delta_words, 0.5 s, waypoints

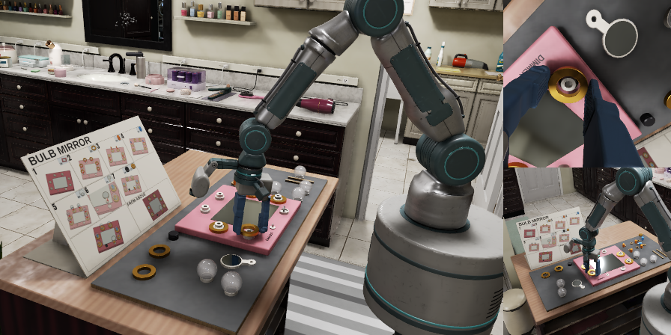R 2 546 959, -9 100 -2, -97 -9 -23, 50. Base. Camera 609, 2 37 93, 100 -6 0

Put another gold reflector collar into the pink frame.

R down 16 tipaway 0 close 6 B500501500
